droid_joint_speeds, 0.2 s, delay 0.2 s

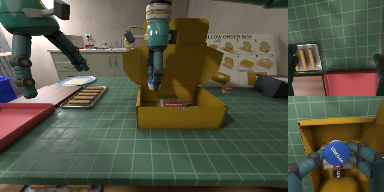R joints 93 36 -58 90 79 -100 70, 505 -33 117, 0 1 -100, 100 0 0, 30, tips 0 -24 145, 12 24 147, -12 23 146. L joints 71 64 -35 118 84 -99 53, 454 198 150, 9 -13 -99, -98 18 -11, 126, tips 0 75 145, 12 -74 147, -12 -74 146. Torso joints 433. Base. Head 0 26. Camera 195 0 220, 90 0 -43, 0 -100 0

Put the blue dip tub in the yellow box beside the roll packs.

[-0.22, -0.07, -0.13, -0.08, -0.23, 0.23, -0.07, 0.88, 0.000, 0.000, 0.000, 0.000, 0.000, 0.000, 0.000, 0.000, 0.000, 0.00, 0.00, 0.00, 0.00, 0.00, 0.00, 0.00, 0.00, 0.000, 0.000, 0.000, 0.000, 0.000, 0.000, 0.000, 0.000, 0.000, 0.000, 0.000, 0.000, 0.00, 0.00, 0.00]
